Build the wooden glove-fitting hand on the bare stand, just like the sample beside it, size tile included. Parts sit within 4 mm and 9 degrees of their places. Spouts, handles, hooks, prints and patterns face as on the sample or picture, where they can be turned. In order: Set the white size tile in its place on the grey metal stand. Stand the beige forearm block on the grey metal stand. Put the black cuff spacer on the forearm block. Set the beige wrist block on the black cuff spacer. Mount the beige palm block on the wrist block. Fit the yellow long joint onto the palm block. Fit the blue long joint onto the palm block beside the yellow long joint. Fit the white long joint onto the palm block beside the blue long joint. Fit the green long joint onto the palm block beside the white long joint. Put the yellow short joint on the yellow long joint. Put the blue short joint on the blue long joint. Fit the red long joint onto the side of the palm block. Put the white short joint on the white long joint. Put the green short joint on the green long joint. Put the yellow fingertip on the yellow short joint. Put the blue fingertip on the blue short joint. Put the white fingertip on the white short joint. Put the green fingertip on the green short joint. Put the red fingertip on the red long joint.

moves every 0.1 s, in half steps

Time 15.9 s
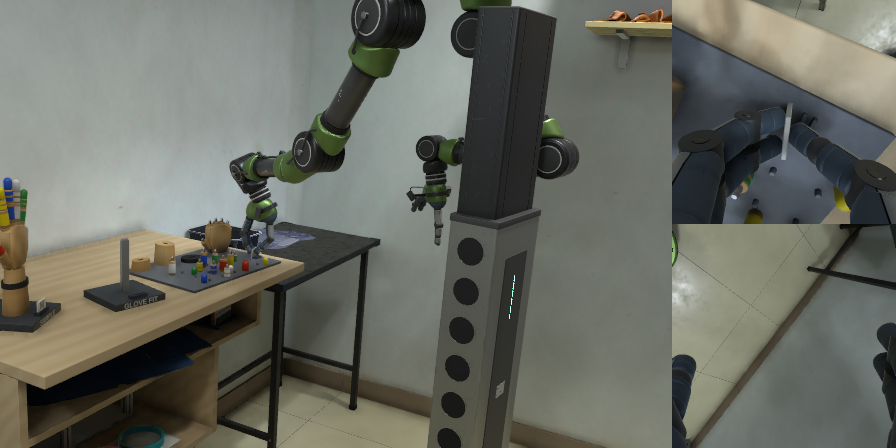C513 R576608735496587549466452581126t500425646i512574647m488574647e642547671 L450632725483599504596517479002t500511646i512493647m488493647e494552660

L491444478508498509500t500492496i500506497m500506497
L481428456515496515500
L468426424525496522500i500506498m500507498
L457432399528498531500t500493497m500507497
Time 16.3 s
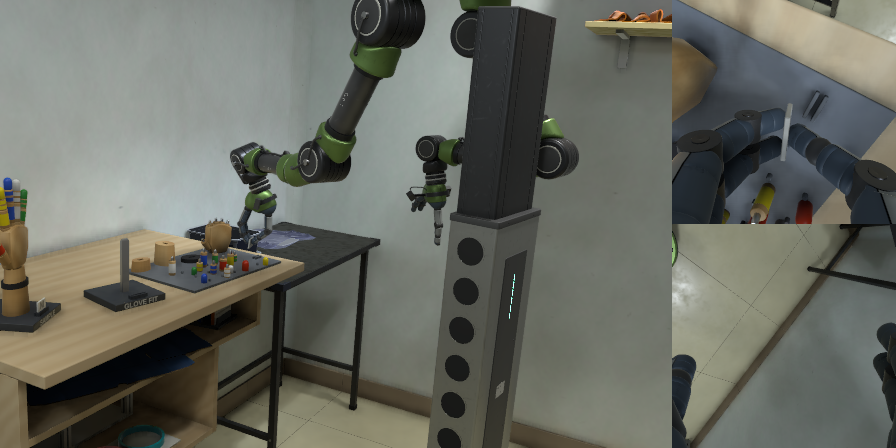C513 R576608735496587549466453581126t500425646i512574647m488574647e642547671 L447623720477597510595525481000t500510645i512494646m488493646e499558652

L449444378528502536500
L444454367525506539500
L440462363517512541500
L437470362510516539500
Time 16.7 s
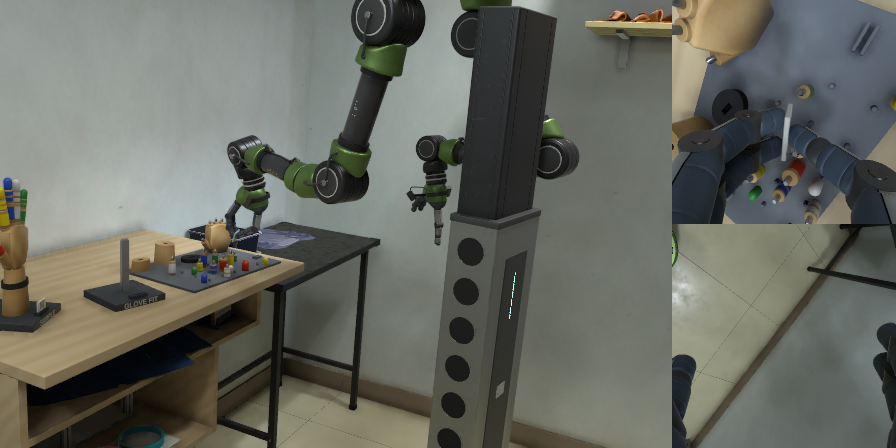C513 R576608735496587549466452581126t500425646i512574647m488574647e642547671 L438615702460588524588545484000t500510645i512494647m488494646e509565634

L437474362500518537500
L435478362492520534500
L435480362486522530500
L435482362481524527500
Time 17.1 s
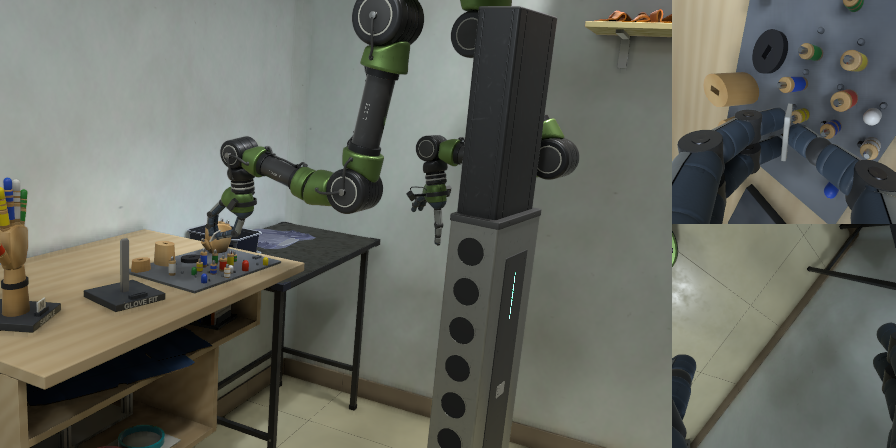C513 R576608735496587549466452581126t500425646i512574647m488574647e642547671 L428611681447580529576559475000t500510645i512494647m488494646e516568625

L433486363477526523500
L433486363473526518500
L433488363470524511500
L433488363469524504500
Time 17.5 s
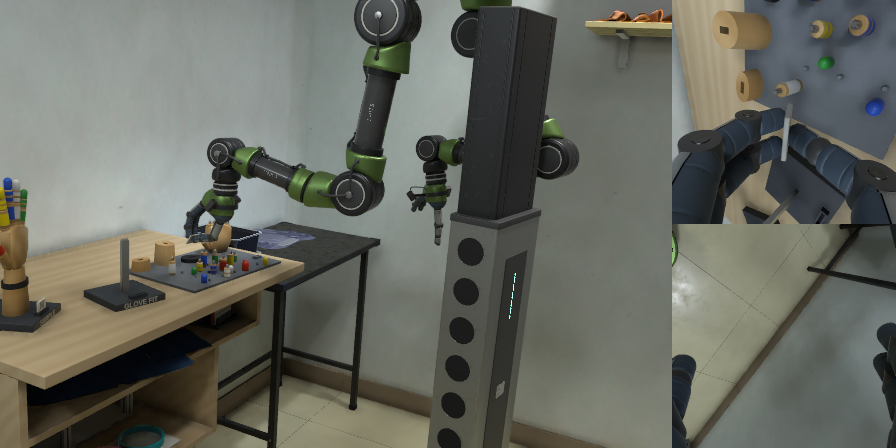C513 R576608735496587549466452581126t500425646i512574647m488574647e642547671 L417609660443577527565563457000t500510645i512494647m488494646e517568622

L432492364468522496500
L429494363469520489500
L429502363473518481500
L431510366476514473500
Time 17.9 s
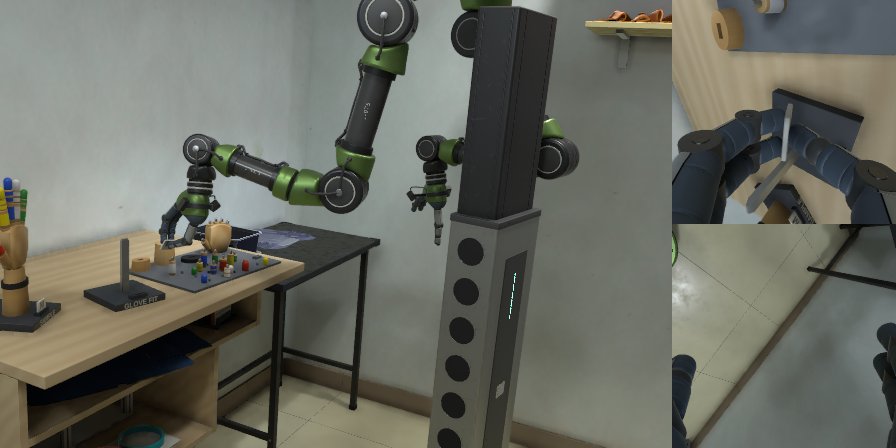C513 R576608735496587549466452581126t500425646i512574647m488574647e642547671 L408608642447582522561555443000t500510645i512494647m488494646e508566622

L435528378480508463500
L441548392486504456500
L454566417491498454500
L468578440495494457500
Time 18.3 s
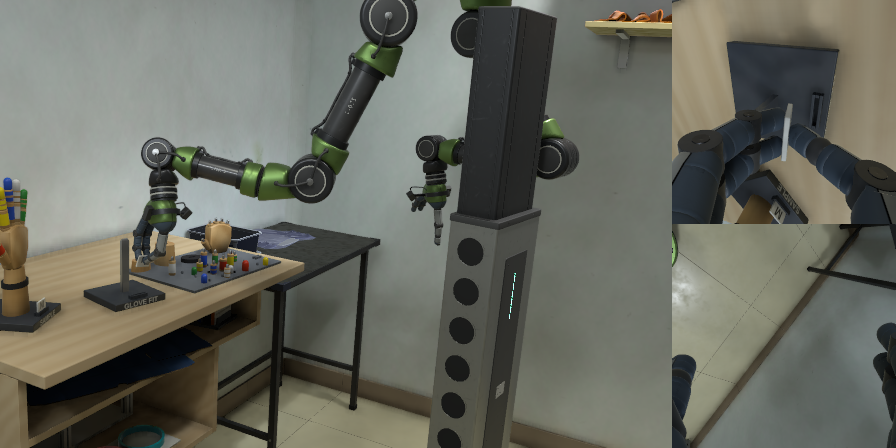C513 R576608735496587549466452581126t500425646i512574647m488574647e642547671 L398614623465592516566536435000t500510645i512494647m488494646e489561620

L483572464496492465500
L494560481497494473500
L501538493499496483500
L504518498i500507497m500505498
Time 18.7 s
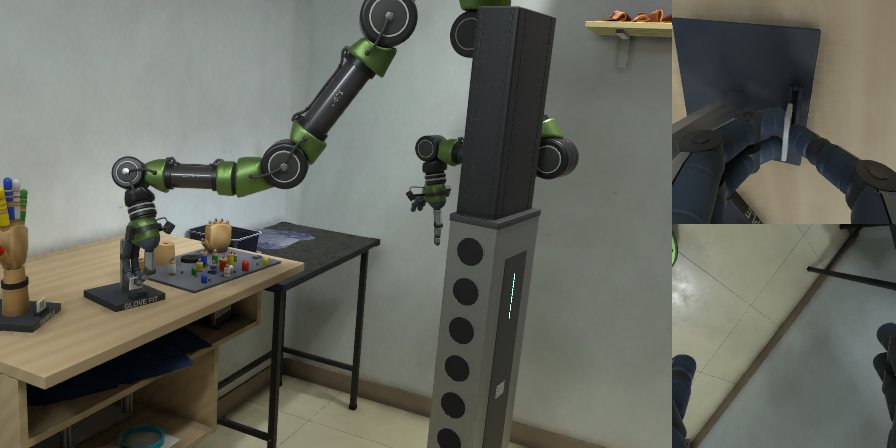C513 R576608735496587549466452581126t500425646i512574647m488574647e642547671 L395626617484598513574521437000t500510645i512494647m488494646e476554619

hold
hold
hold
hold
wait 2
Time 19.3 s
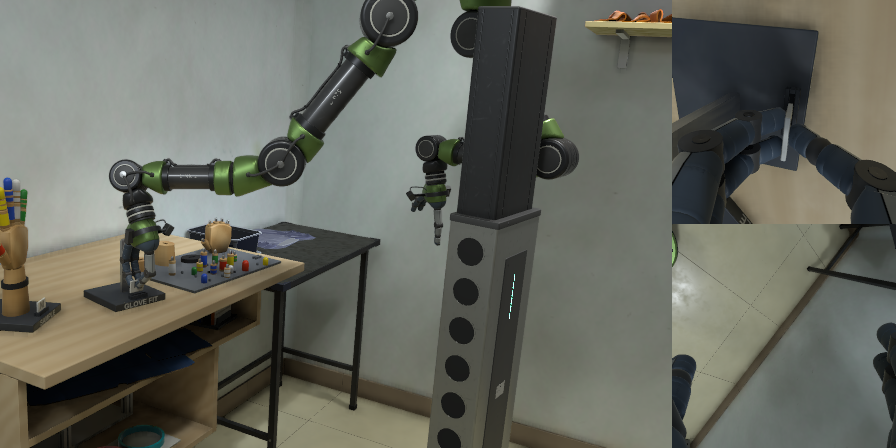C513 R576608735496587549466452581126t500425646i512574647m488574647e642547671 L395627617485598513575520437000t500510645i512494647m488494646e475553619

L503498501
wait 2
L502500506492500492500
L502502510487500486500
L500502511487500486500
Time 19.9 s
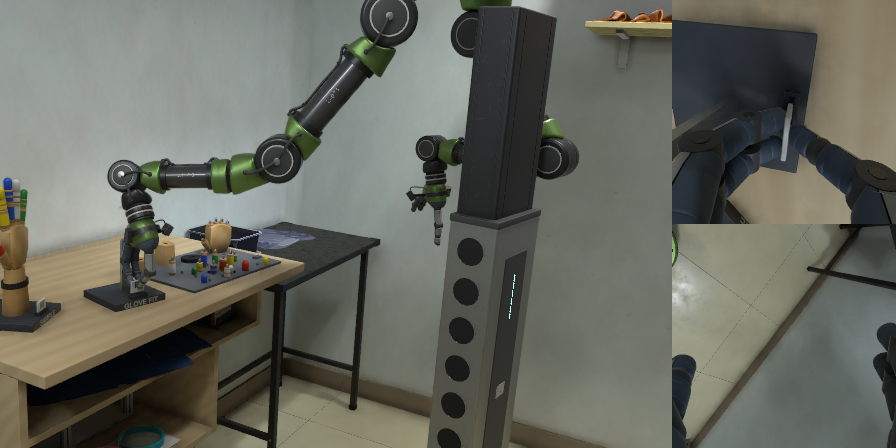C513 R576608735496587549466452581126t500425646i512574647m488574647e642547671 L395627618489599510576515436000t500510645i512494647m488494646e473552620

L501502508
L502502504
L503502501
L504502500
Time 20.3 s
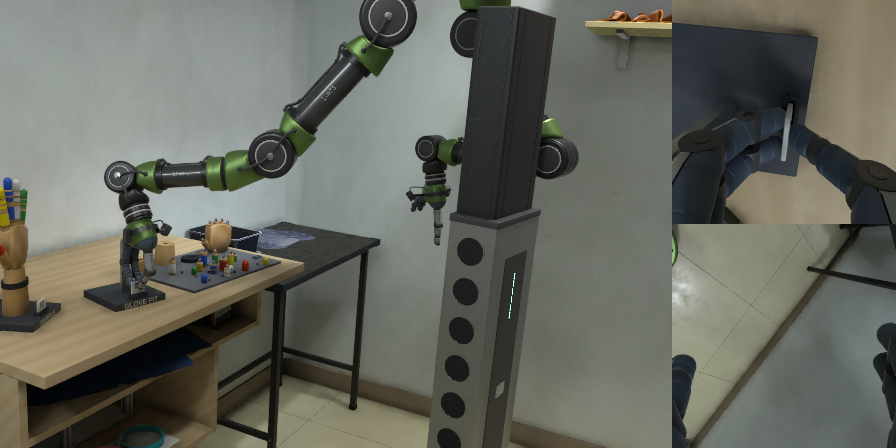C513 R576608735496587549466452581126t500425646i512574647m488574647e642547671 L395628619492599507576511436000t500510645i512494647m488494646e470549621

hold
hold
hold
hold
hold
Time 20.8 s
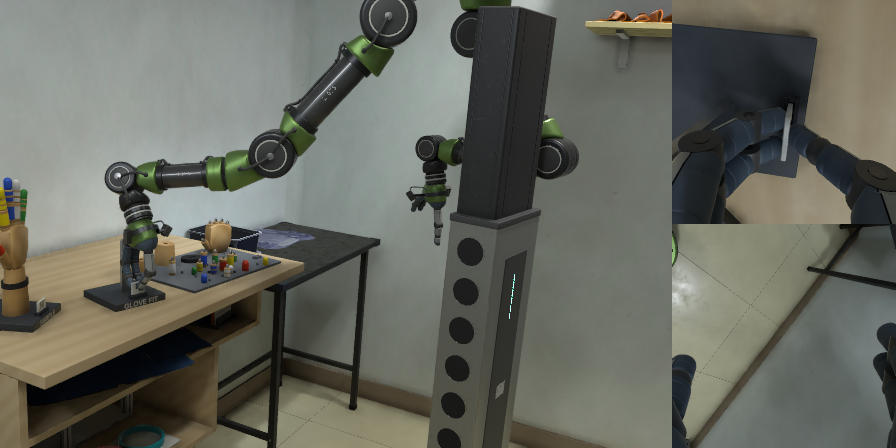C513 R576608735496587549466452581126t500425646i512574647m488574647e642547671 L395628619492599507576511436000t500510645i512494647m488494646e470549621

hold
hold
hold
L504496498
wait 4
L502498499
L502500499
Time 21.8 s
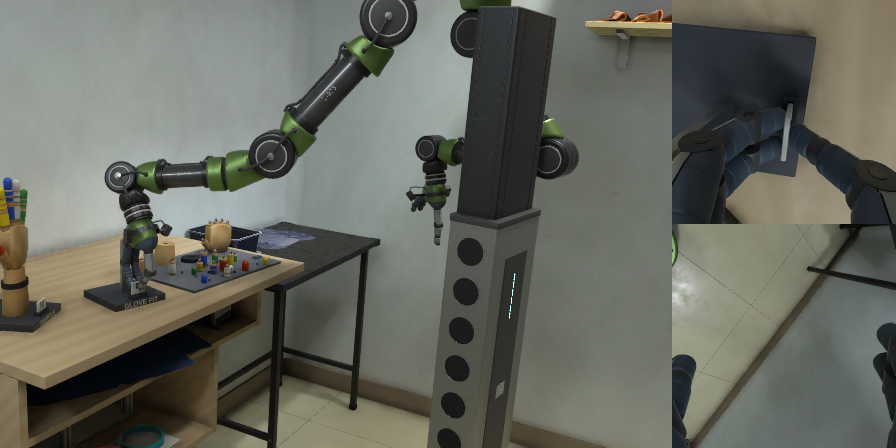C513 R576608735496587549466452581126t500425646i512574647m488574647e642547671 L395628619492599507576511436000t500510645i512494647m488494646e470549621

hold
L502502499
hold
L503504501
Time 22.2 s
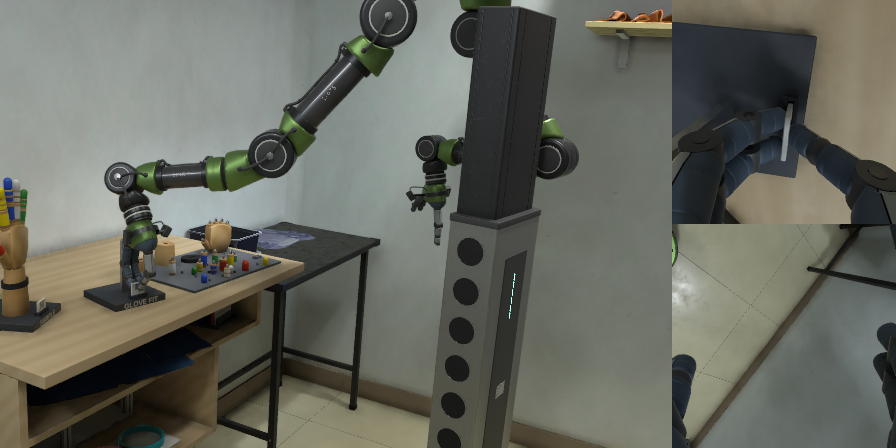C513 R576608735496587549466452581126t500425646i512574647m488574647e642547671 L395628618492599507576511436000t500510645i512494647m488494646e470549621

L504504500
L504504500
hold
hold
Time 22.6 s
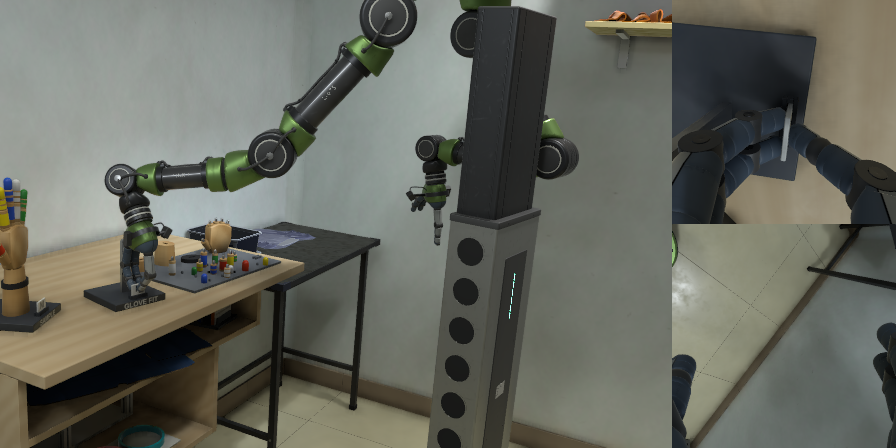C513 R576608735496587549466452581126t500425646i512574647m488574647e642547671 L395629618492599507576511436000t500510645i512494647m488494646e470549621

hold
L502500499
L502504499
L502504499
L502504499
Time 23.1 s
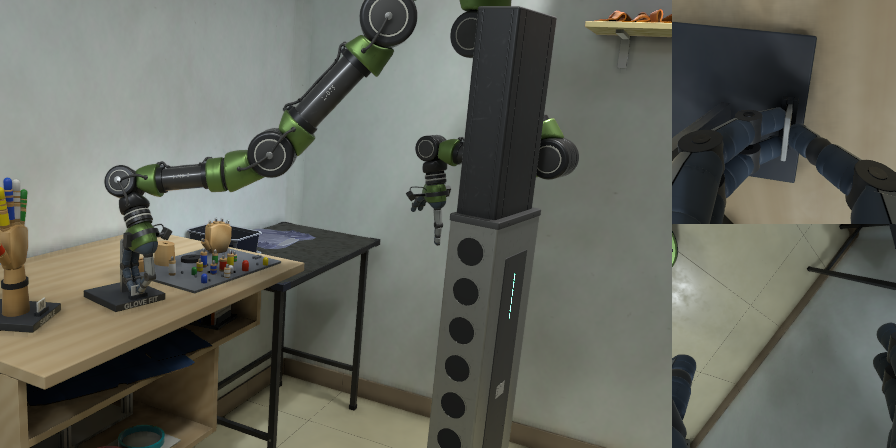C513 R576608735496587549466452581126t500425646i512574647m488574647e642547671 L395630618492599507576511436000t500510645i512494647m488494646e469549621

L503502501
hold
hold
hold
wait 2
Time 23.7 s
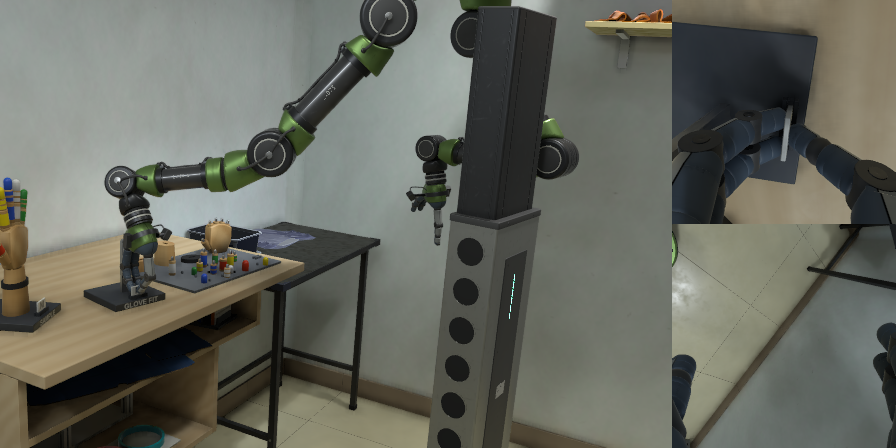C513 R576608735496587549466452581126t500425646i512574647m488574647e642547671 L395630619492599507576511436000t500510645i512494646m488494646e469549621

hold
L503500501
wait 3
Lt500496499i500503499m500503499
Lt500501500i500501500m500501500
Lt500502500i500498500m500498500
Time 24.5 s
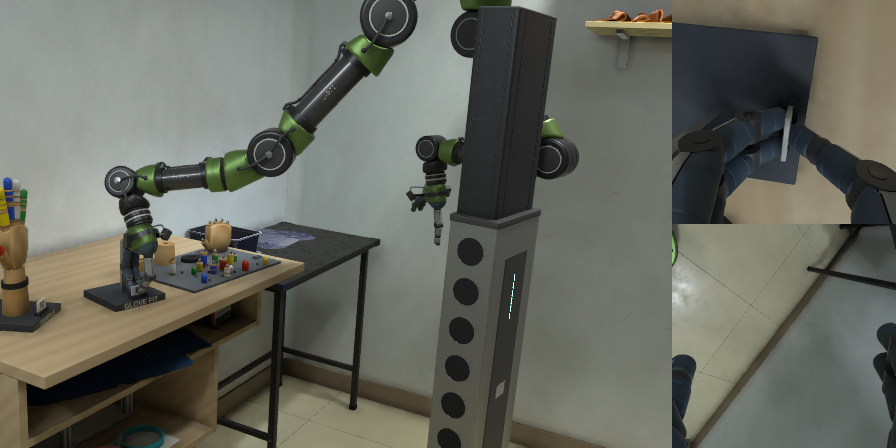C513 R576608735496587549466452581126t500425646i512574647m488574647e642547671 L395630619492599507576511436000t500511645i512494647m488493647e469549621

Lt500503500i500497500m500497500
Li500497500m500497500
hold
Lt500499500i500496500m500497500
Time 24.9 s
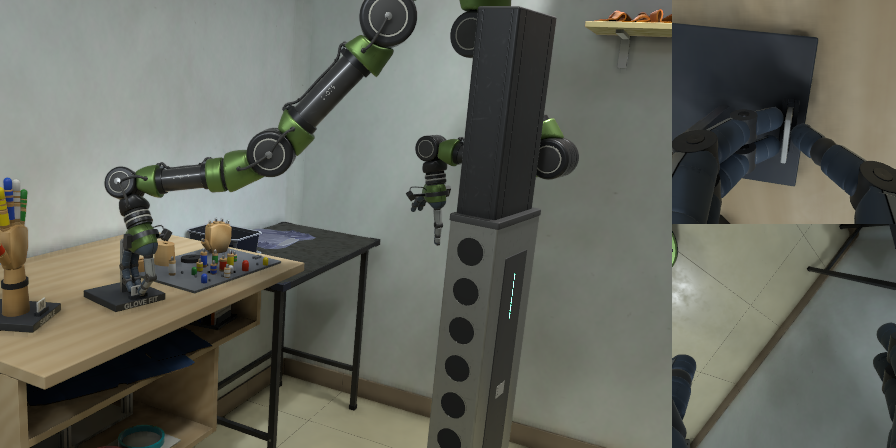C513 R576608735496587549466452581126t500425646i512574647m488574647e642547671 L395631619492599507576511436006t500514645i512490647m488490647e469549621

Lt500499500i500497500m500497500
L505490502
L511478506t500501500
L520468516
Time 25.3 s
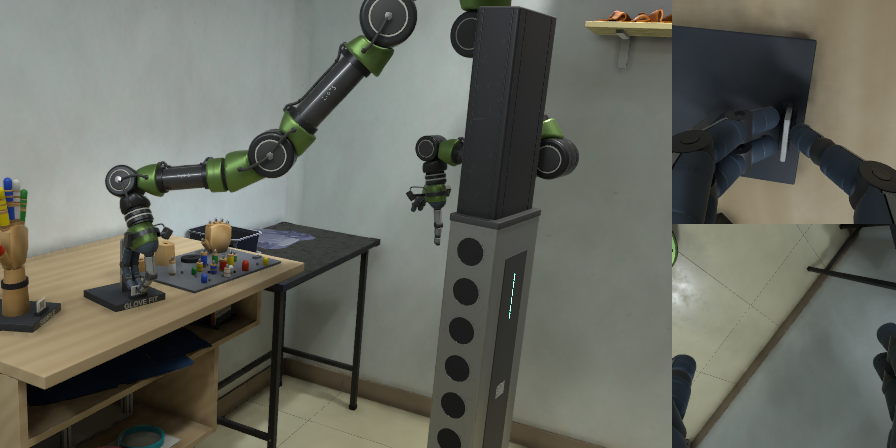C513 R576608735496587549466452581126t500425646i512574647m488574647e642547671 L396629619492599507576511436009t500513645i512488647m488488647e470549621

L527464523502502504500
L537466532502504510500
L544470542501508519500
L547472545502508525500
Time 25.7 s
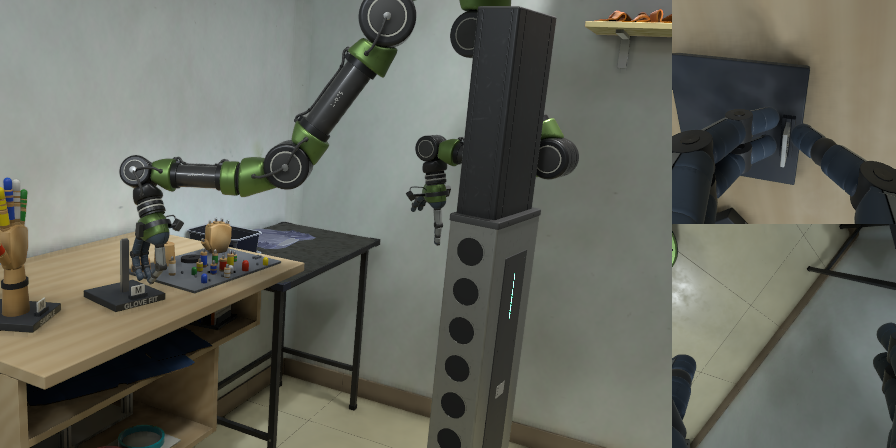C513 R576608735496587549466452581126t500425646i512574647m488574647e642547671 L400624624486599508574516434009t500514645i512488647m488488647e478555622

L547476545503508523500
L538482534503506518500
hold
L513494510
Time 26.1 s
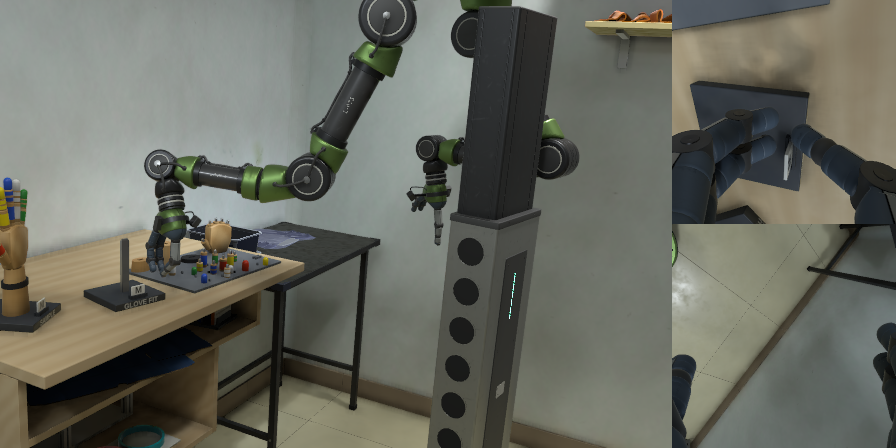C513 R576608735496587549466452581126t500425646i512574647m488574647e642547671 L406622629478597510570523432009t500514645i512488647m488488647e491561623

hold
hold
hold
hold
L503490501500502504500t500508500i500491500m500491500
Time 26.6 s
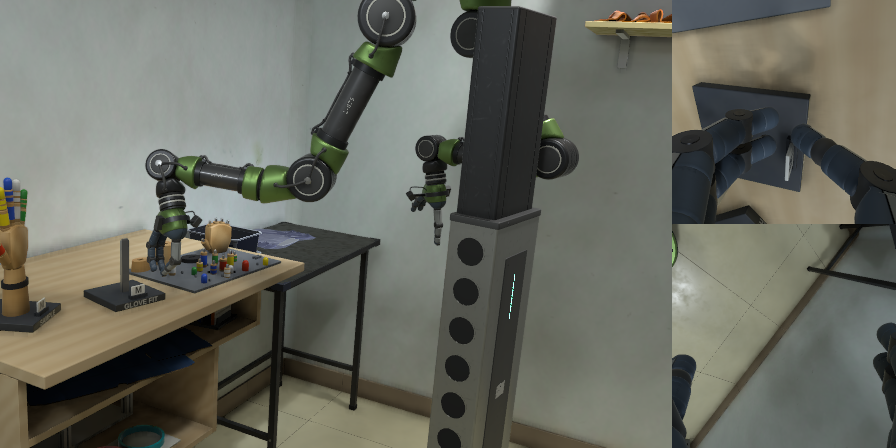C513 R576608735496587549466452581126t500425646i512574647m488574647e642547671 L406622629477597510570524432009t500514645i512488647m488488647e492561623

L503482501502502510500t500517500i500483500m500483500
L503474503503502516500t500523500i500476500m500476500
L502470506505502522500t500525500i500474500m500474500
L502468510506498526500
